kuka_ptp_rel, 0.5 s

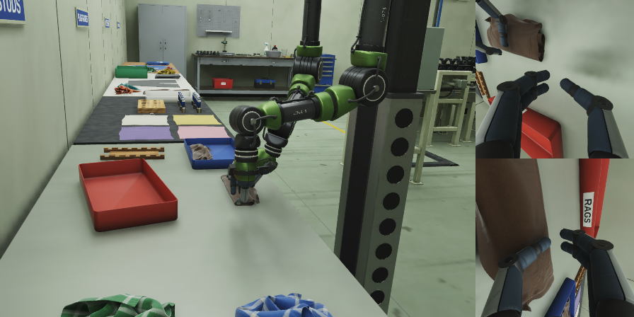R joints -55 -11 80 -16 -61 62, 386 3 861, 84 -1 -54, 54 0 84, 14, tips 0 -15 144, 12 16 146, -12 16 147. L joints 7 -5 87 -7 -82 -97, 417 202 886, -1 -55 -84, 0 84 -55, 16, tips 0 17 145, 12 -16 146, -12 -16 146. Torso joints 830. Base. Camera 668 1257 1316, -22 -93 -29, -98 21 4

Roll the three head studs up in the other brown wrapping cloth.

R: PTP_REL {A1 2.47, A2 1.14, A3 -1.15, A4 0.30, A5 0.92, A6 -2.49}
R: GRIP(19.3)
R: SET_thumb({thumb_x 0.0, thumb_y -3.1, thumb_z 1.6})
L: GRIP(16.2)
